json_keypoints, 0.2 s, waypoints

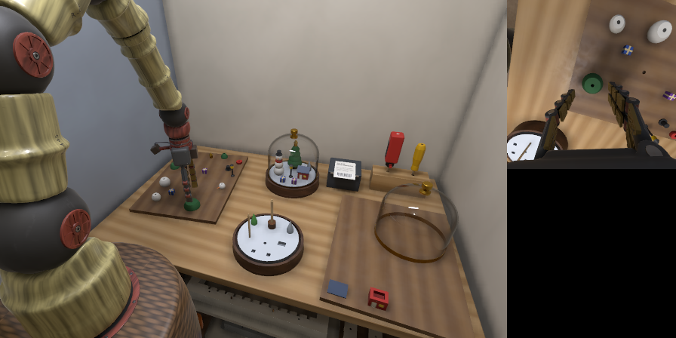R 527 62 88, -1 -1 -100, 92 38 -2, 72. Base. Camera -164 -379 668, 81 24 -54, 27 -96 -3
{"arm": {"points": [528.3, 63.4, 207.9, 484.3, 44.2, 88.8, 569.0, 79.0, 87.1]}, "base": [0.0, 0.0, 0.000]}

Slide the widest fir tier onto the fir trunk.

{"arm": {"points": [528.3, 66.3, 184.0, 485.2, 48.3, 64.4, 569.8, 83.1, 63.7]}}
